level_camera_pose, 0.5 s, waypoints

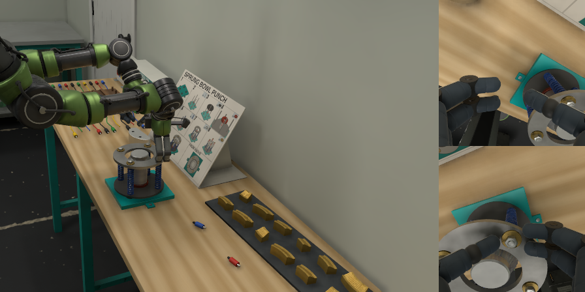R -124 651 1213, 1 100 -1, 28 -1 -96, 24, tips 0 -21 130, 12 20 131, -12 20 131. L -225 619 1373, 0 100 0, 80 0 -61, 24, tips 0 21 129, 12 -20 131, -12 -19 130. Base. Camera 783, 4 44 90, 100 -9 0
R469663553501600499528499404024t500500500i500500500m500500500 L444655593500600500580500439024t500500500i500500500m500500500 B500500500

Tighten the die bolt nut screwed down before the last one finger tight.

R469663554500600500561500421025t500499500
